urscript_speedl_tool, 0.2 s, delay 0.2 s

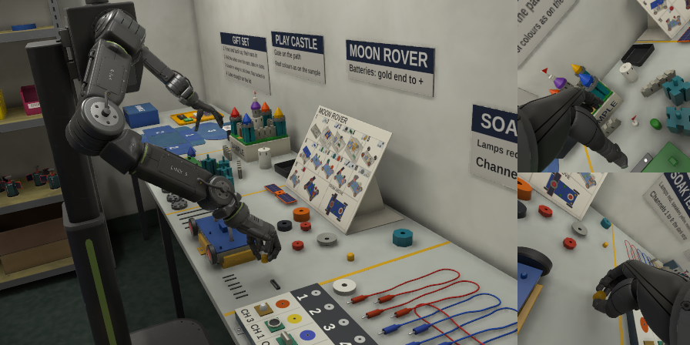R -43 595 1028, -1 100 0, 100 1 0, 11, tips 13 28 104, 19 51 105, 4 52 105, -8 35 48, -18 35 43. L -244 489 1875, 0 100 0, -98 0 -21, 81, tips 13 10 103, 18 -89 104, 3 -90 105, -11 -90 102, -24 -88 86. Base. Camera 1451, -3 35 94, 100 9 0

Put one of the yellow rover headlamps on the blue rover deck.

speedl(in_tool([0.049, -0.130, -0.036, 0.02, 0.00, 0.72]), a=5) # right
rq_move(255) # right
set_thumb([0.000, 0.000, 0.000]) # right
set_index([0.000, 0.000, 0.000]) # right
set_middle([0.000, 0.000, 0.000]) # right
set_ring([0.000, 0.000, 0.000]) # right
set_little([0.000, 0.000, 0.000]) # right
speedl(in_tool([-0.002, 0.002, 0.000, 0.00, 0.00, 0.00]), a=5) # left
rq_move(0) # left
set_thumb([0.000, 0.000, 0.000]) # left
set_index([0.000, 0.000, 0.000]) # left
set_middle([0.000, 0.000, 0.000]) # left
set_ring([0.000, 0.000, 0.000]) # left
set_little([0.000, 0.000, 0.000]) # left
set_base([0.000, 0.000, 0.00])
